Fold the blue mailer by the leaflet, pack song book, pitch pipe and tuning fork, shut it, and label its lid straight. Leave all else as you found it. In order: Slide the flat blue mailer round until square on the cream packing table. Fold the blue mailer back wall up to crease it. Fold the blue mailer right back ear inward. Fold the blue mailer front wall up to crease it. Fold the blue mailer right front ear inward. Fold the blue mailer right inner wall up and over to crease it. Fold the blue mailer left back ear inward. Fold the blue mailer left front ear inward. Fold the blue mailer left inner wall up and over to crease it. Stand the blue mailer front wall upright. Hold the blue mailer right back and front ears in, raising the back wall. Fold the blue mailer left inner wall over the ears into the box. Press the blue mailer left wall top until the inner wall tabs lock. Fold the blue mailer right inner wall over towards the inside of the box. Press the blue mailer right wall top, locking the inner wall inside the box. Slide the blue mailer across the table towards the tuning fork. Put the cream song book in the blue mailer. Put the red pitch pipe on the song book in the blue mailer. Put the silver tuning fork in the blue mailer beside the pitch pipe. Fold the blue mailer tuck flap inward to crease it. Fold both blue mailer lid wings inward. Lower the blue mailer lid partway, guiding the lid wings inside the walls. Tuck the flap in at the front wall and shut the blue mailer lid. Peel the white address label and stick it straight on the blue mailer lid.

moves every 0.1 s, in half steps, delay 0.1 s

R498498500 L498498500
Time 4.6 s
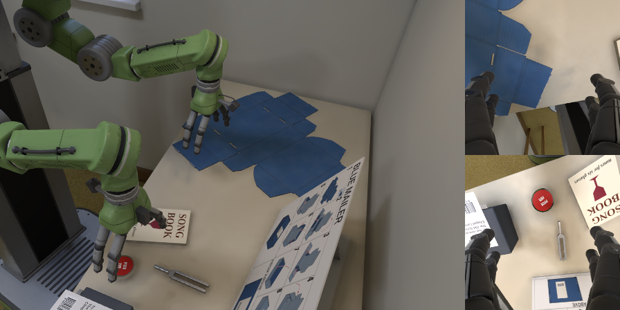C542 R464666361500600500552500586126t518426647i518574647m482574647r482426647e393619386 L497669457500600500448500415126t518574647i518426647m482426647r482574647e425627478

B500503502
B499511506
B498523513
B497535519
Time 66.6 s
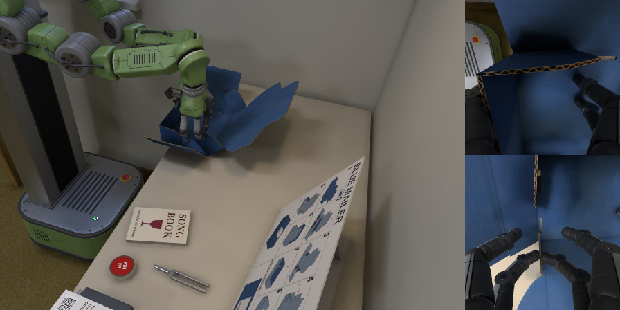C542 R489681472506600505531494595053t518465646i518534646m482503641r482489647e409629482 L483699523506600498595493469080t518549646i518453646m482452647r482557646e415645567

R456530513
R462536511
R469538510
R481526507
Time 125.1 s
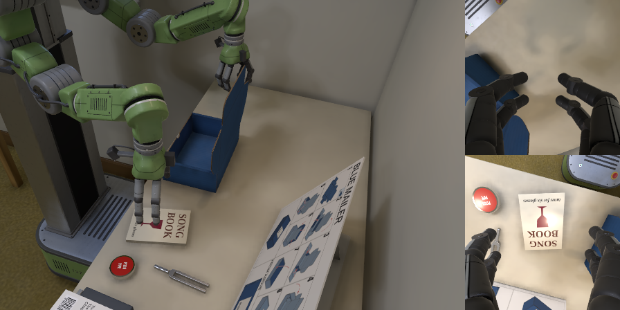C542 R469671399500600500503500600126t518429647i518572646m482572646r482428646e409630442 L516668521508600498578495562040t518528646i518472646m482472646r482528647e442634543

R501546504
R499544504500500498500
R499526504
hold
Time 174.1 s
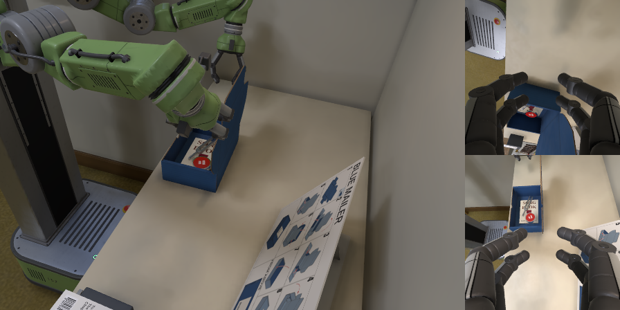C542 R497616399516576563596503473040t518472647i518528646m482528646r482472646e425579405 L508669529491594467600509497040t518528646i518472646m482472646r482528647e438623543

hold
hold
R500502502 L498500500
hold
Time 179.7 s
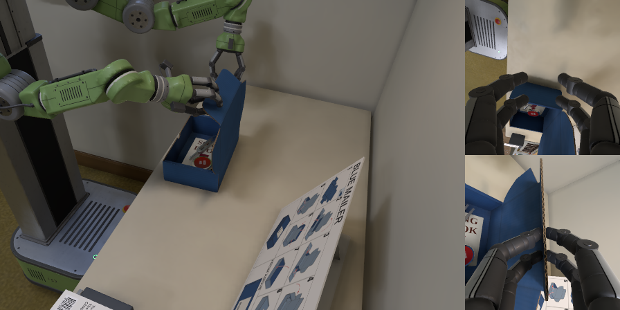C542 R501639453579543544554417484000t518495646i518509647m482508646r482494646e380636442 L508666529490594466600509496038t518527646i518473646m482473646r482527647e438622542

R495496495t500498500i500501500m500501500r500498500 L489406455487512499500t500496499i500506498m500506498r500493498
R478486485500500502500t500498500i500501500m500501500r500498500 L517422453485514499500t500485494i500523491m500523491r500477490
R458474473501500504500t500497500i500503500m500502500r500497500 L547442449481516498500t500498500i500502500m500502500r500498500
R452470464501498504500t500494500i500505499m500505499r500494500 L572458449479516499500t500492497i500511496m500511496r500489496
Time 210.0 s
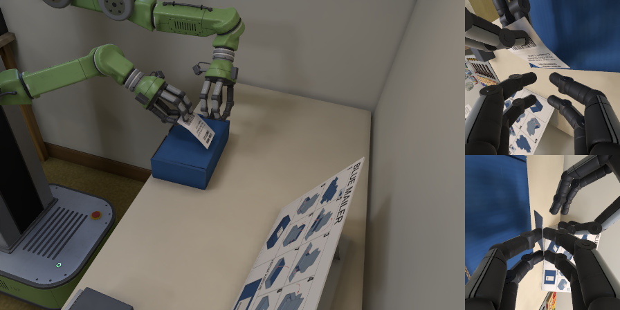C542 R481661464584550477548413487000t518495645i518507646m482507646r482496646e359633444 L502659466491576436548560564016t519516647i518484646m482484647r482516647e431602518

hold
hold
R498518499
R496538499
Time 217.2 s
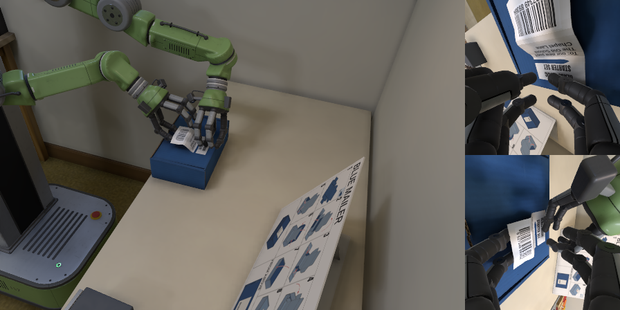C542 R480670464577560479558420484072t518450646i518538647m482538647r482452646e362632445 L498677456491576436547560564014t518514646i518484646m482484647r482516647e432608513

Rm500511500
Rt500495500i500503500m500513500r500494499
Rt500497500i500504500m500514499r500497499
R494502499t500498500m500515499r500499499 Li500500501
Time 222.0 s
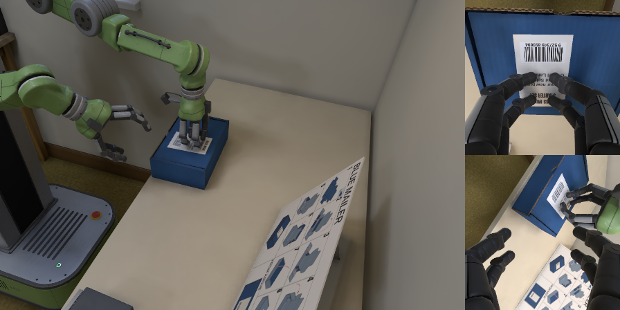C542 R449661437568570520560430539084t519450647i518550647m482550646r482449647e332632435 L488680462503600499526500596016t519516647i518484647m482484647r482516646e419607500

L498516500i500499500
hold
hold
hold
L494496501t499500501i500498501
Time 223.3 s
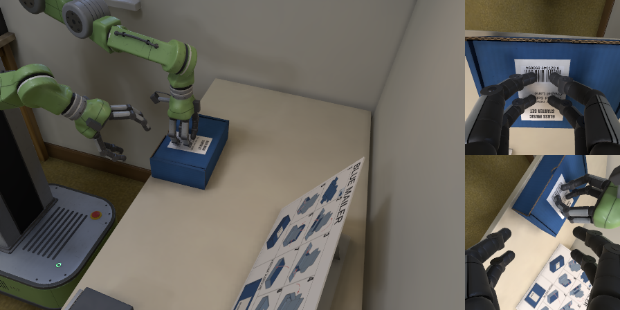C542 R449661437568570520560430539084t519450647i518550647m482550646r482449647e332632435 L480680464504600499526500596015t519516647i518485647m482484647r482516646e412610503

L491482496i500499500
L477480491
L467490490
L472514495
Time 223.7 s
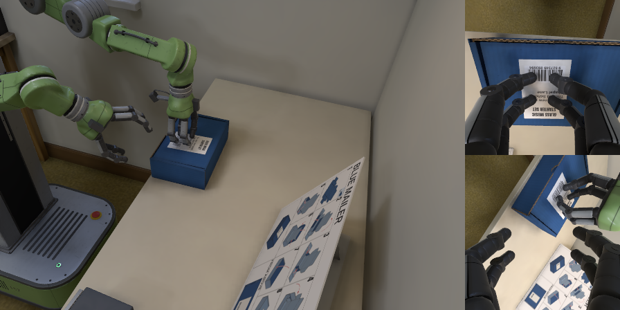C542 R450662437568570520561430539084t519450647i518550647m482550646r482449647e332632435 L479678463503600499526500597016t518516647i518484647m482484647r482516646e410610503

L487528499
L498526500
L500512502
L502496508
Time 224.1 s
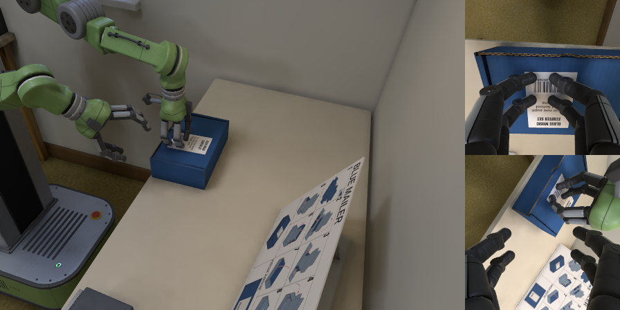C542 R449661437568570520560430539084t519450647i518550647m482550646r482449647e332632435 L475680462504600499526500596016t518516646i518484646m482484647r482516646e408611503

L504482516
L507478527
L505488538
L501514529
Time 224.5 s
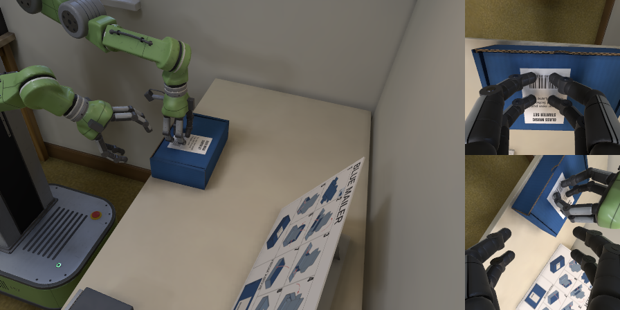C542 R450662437568570520561430539084t519450647i518550647m482550646r482449647e332632435 L477678465503600499526500597016t518516647i518484646m482484647r482516646e408611505

L499530513
L500526500
L500512500
L501496504
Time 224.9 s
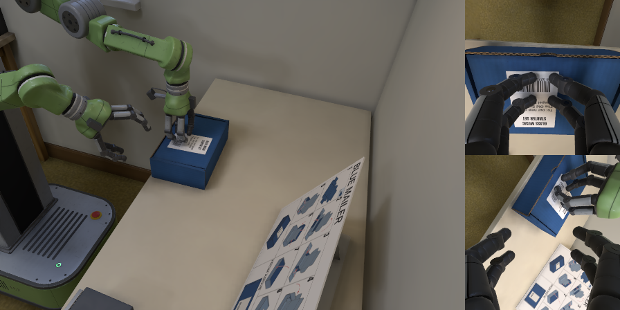C542 R450661437568570520560430539084t519450647i518550647m482550646r482449647e332632435 L477680468503600499526500596016t518516646i518484646m482484647r482516646e408612506

L502482510
L505478519
L502486524
L498496519
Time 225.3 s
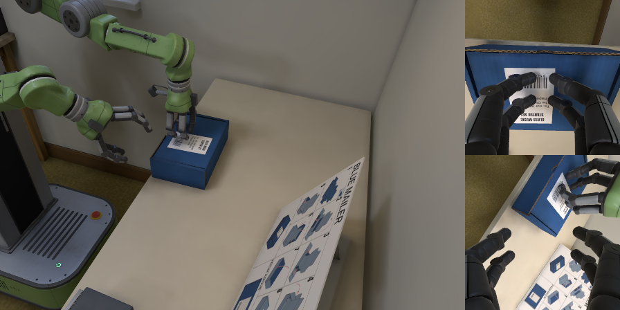C542 R450662437568570520561430539084t519450647i518550647m482550646r482449647e332632435 L478678470503600499526500596016t518516647i518484646m482484647r482516646e408611507

hold
hold
hold
L500498500
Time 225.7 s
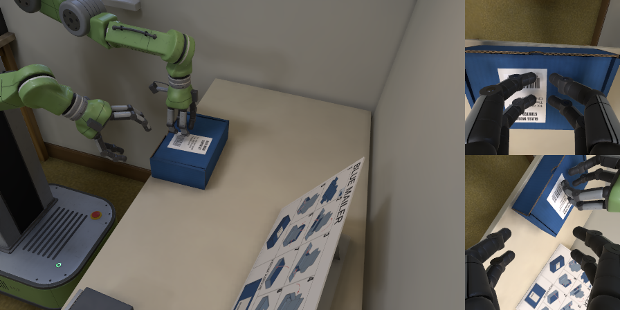C542 R450661437568570520560430539084t519450647i518550647m482550646r482449647e332632435 L478678472503600499526500597016t518516647i518484646m482484647r482516646e408611508

hold
hold
L499498502
hold
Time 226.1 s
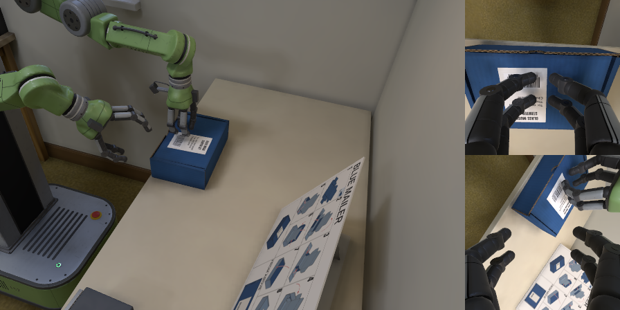C542 R450661437568570520560430539084t519450647i518550647m482550646r482449647e332632435 L478678472503600499526500596016t518516647i518484646m482484647r482516646e408611508

hold
hold
L504464526498500500500t500506500i500495500m500495500r500506500
L511434555494500499500t500511500i500489500m500489500r500511500
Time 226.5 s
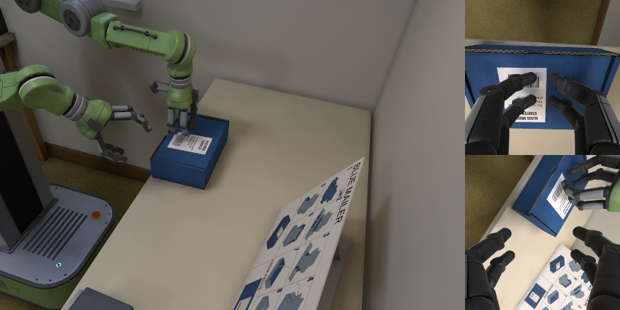C542 R450661437568570520560430539084t519450647i518550647m482550646r482449647e332632435 L479677473503600499526500596016t518516647i518484646m482483647r482516646e408611508

L520438584478502501500t500513500i500487500m500487500r500513500
L523464603462504503500
L528480613453504503500
L529486612453504501500
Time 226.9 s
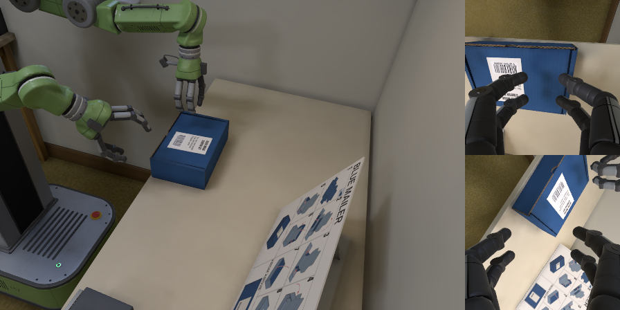C542 R450661437568570520560430539084t519450647i518550647m482550646r482449647e332632435 L483666490501598480528519594043t518530647i518471647m482471647r482529646e407609518

L529488610453504501500
L525488603457504502500
L514492567473502500500
L504496524
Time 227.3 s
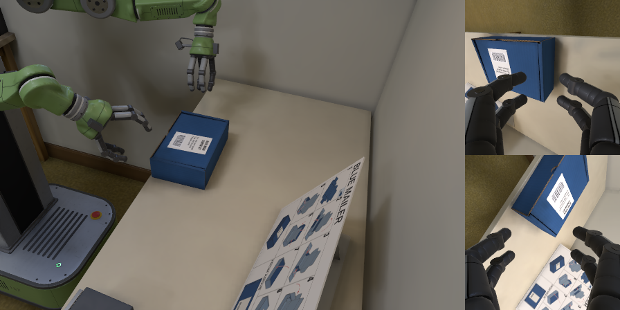C542 R450661437568570520560430539084t519450647i518550647m482550646r482449647e332632435 L490664511498587450530548582044t518530647i518470647m482470647r482530646e413608532

L496498499500500500500
hold
hold
hold
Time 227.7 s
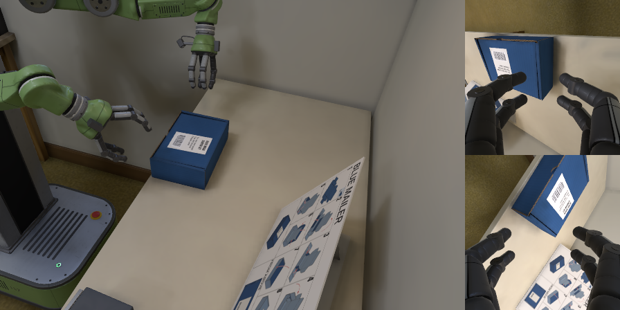C542 R450661437568570520560430539084t519450647i518550647m482550646r482449647e332632435 L490664512498586449530550582044t518530647i518470647m482470647r482530646e414607534

hold
L500500500
L500502498
hold
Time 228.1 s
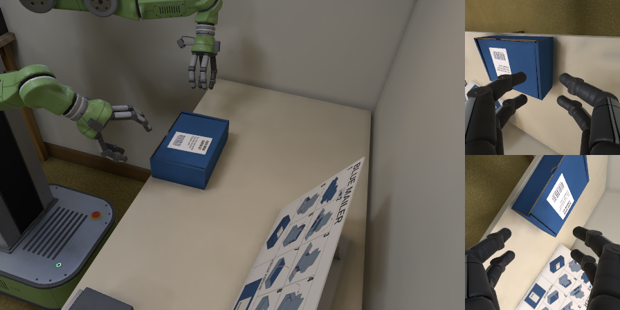C542 R450661437568570520561430539084t519450647i518550647m482550646r482449647e332632435 L490664512498586449530549582044t518530647i518470647m482470647r482530646e414607534

hold
hold
hold
hold
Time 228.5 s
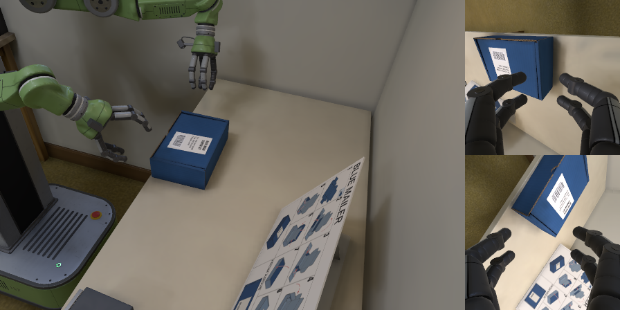C542 R450661437568570520560430539084t519450647i518550647m482550646r482449647e332632435 L490664512498586449530549582044t518530647i518470647m482470647r482530646e414608534

hold
hold
hold
hold
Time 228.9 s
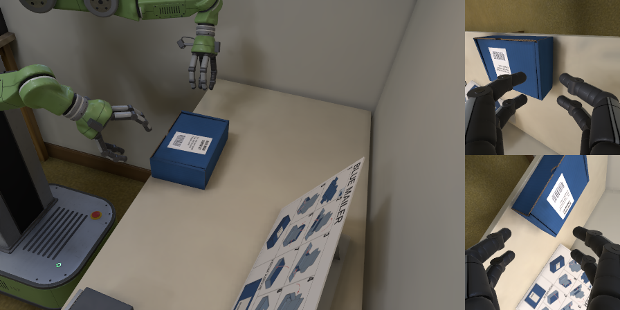C542 R450661437568570520560430539084t519450647i518550647m482550646r482449647e332632435 L490664512498586449530549582044t518530647i518470647m482470647r482530646e414608534

done
